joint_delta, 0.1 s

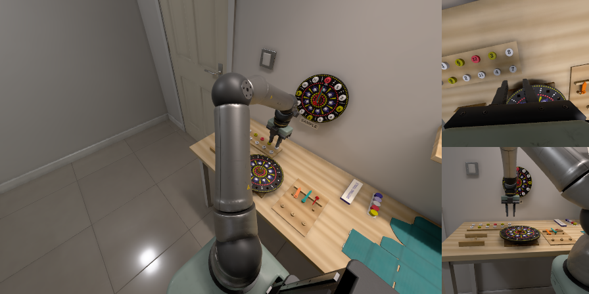R joints 31 41 -50 96 36 60 2, 258 -492 101, 0 0 -100, -100 9 0, 31. Torso joints 459. Base. Camera -6 97 672, 53 -46 -72, -66 -76 0

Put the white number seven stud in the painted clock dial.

R528534534491517470441500
